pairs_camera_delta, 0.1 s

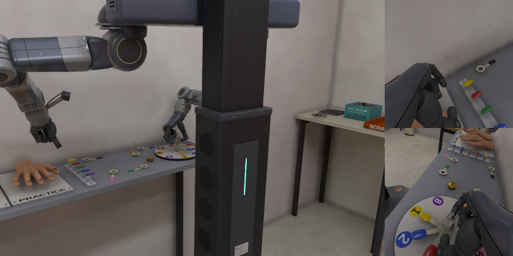R -63 68 1493, 23 97 -9, -82 14 -56, 24, tips 17 20 107, 17 73 108, 6 44 64, -10 41 57, -22 41 51. L -470 62 1218, 28 86 42, 54 22 -81, 25, tips 16 -19 106, 16 -75 108, 6 -43 74, -10 -40 66, -21 -40 59. Base. Camera 1213, 1 -97 -26

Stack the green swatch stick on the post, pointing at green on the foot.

R: position x=-5 y=-28 z=-16 rotation rx=+0.4 ry=+3.2 rz=+1.1 grip=+2 thumb thumb_x=+0 thumb_y=-1 thumb_z=-1 index index_x=-1 index_y=+3 index_z=-1 middle middle_x=+0 middle_y=-1 middle_z=+7 ring ring_x=+0 ring_y=-1 ring_z=+5 little little_x=+1 little_y=-2 little_z=+5 | L: position x=+0 y=+0 z=+0 grip=+1 thumb thumb_x=+0 thumb_y=+1 thumb_z=+0 index index_x=+0 index_y=+0 index_z=+0 middle middle_x=+0 middle_y=+0 middle_z=+0 ring ring_x=+0 ring_y=+0 ring_z=+0 little little_x=+0 little_y=+0 little_z=+0 | base forward=+0 left=+0 turn_left=+0.0
